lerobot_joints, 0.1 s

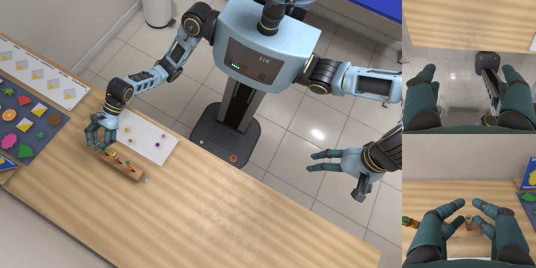R joints 12 17 13 113 19 -70 88, 593 -364 182, 84 -4 -54, -5 -100 0, 11, tips 19 -14 130, 19 13 130, -19 16 131, -19 -16 131. L joints 164 52 -137 89 128 -110 116, 404 342 455, 0 0 -100, 0 -100 0, 112, tips 19 66 131, 19 -66 131, -19 -66 131, -19 66 131. Torso joints 708. Base. Camera 716 68 1078, -36 -12 -93, -47 88 6
{"right_j1.pos": 11.7, "right_j2.pos": 16.7, "right_j3.pos": 12.7, "right_j4.pos": 113.3, "right_j5.pos": 19.4, "right_j6.pos": -70.2, "right_j7.pos": 87.7, "right_grip.pos": 10, "right_thumb_x.pos": 18.6, "right_thumb_y.pos": -14.3, "right_thumb_z.pos": 130.4, "right_index_x.pos": 18.6, "right_index_y.pos": 13.0, "right_index_z.pos": 130.4, "right_middle_x.pos": -18.6, "right_middle_y.pos": 15.6, "right_middle_z.pos": 131.0, "right_ring_x.pos": -18.6, "right_ring_y.pos": -16.1, "right_ring_z.pos": 130.9, "left_j1.pos": 164.2, "left_j2.pos": 52.4, "left_j3.pos": -136.7, "left_j4.pos": 88.9, "left_j5.pos": 128.2, "left_j6.pos": -109.7, "left_j7.pos": 115.5, "left_grip.pos": 100, "left_thumb_x.pos": 18.6, "left_thumb_y.pos": 66.1, "left_thumb_z.pos": 131.0, "left_index_x.pos": 18.6, "left_index_y.pos": -66.1, "left_index_z.pos": 131.0, "left_middle_x.pos": -18.6, "left_middle_y.pos": -66.1, "left_middle_z.pos": 131.0, "left_ring_x.pos": -18.6, "left_ring_y.pos": 66.1, "left_ring_z.pos": 131.0, "t1.pos": 707.5, "forward.pos": 0.0, "left.pos": 0.0, "turn_left.pos": 0.0}

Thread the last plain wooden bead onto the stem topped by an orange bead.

{"right_j1.pos": 10.0, "right_j2.pos": 16.6, "right_j3.pos": 13.4, "right_j4.pos": 115.6, "right_j5.pos": 19.6, "right_j6.pos": -70.8, "right_j7.pos": 87.9, "right_grip.pos": 29, "right_thumb_x.pos": 18.6, "right_thumb_y.pos": -24.8, "right_thumb_z.pos": 131.1, "right_index_x.pos": 18.6, "right_index_y.pos": 24.6, "right_index_z.pos": 131.6, "right_middle_x.pos": -18.6, "right_middle_y.pos": 24.6, "right_middle_z.pos": 131.0, "right_ring_x.pos": -18.6, "right_ring_y.pos": -24.1, "right_ring_z.pos": 130.9, "left_j1.pos": 164.4, "left_j2.pos": 52.5, "left_j3.pos": -136.7, "left_j4.pos": 89.0, "left_j5.pos": 128.2, "left_j6.pos": -109.8, "left_j7.pos": 115.5, "left_grip.pos": 100, "left_thumb_x.pos": 18.6, "left_thumb_y.pos": 66.1, "left_thumb_z.pos": 131.0, "left_index_x.pos": 18.6, "left_index_y.pos": -66.1, "left_index_z.pos": 131.0, "left_middle_x.pos": -18.6, "left_middle_y.pos": -66.1, "left_middle_z.pos": 131.0, "left_ring_x.pos": -18.6, "left_ring_y.pos": 66.1, "left_ring_z.pos": 131.0, "t1.pos": 707.5, "forward.pos": -0.1, "left.pos": 0.0, "turn_left.pos": 0.0}
